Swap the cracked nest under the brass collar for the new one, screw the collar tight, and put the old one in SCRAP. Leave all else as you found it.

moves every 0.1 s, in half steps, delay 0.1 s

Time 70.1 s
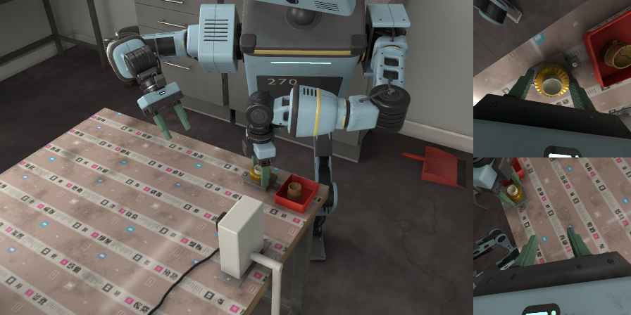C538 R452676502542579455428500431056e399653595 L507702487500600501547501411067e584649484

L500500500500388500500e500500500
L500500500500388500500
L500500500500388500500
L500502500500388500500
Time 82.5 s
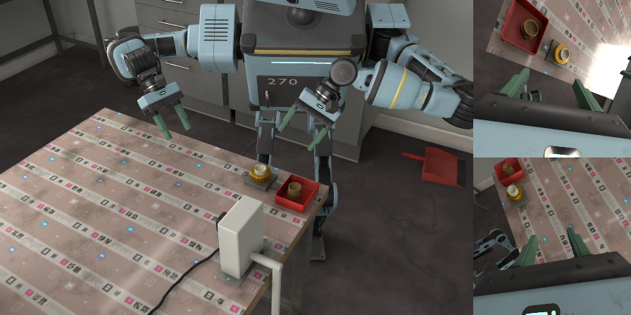C538 R452676503542579455428500431056e399653595 L532678495444581482418451530084e636649487

hold
hold
hold
hold
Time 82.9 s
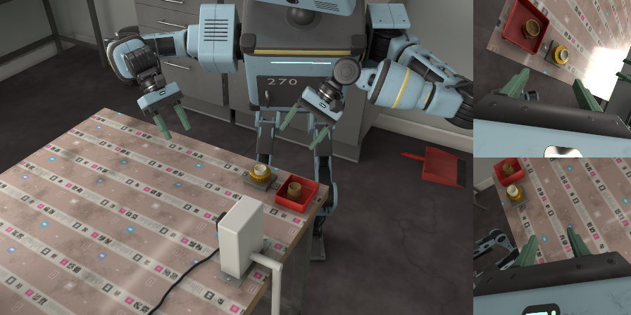C538 R452676502542579455428500431056e399653595 L532678495444581481418450529084e636649487

hold
hold
hold
hold
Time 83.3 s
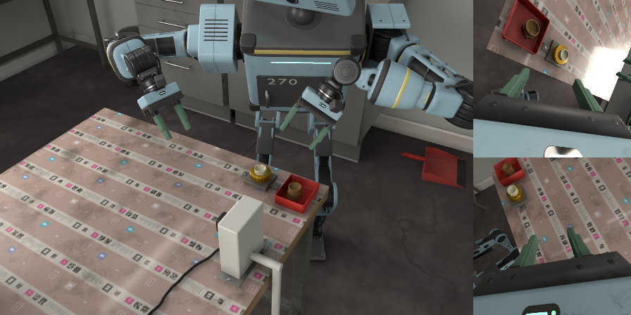C538 R452676502542579455428500431056e399653595 L532678495444581481418450530084e636649487

done
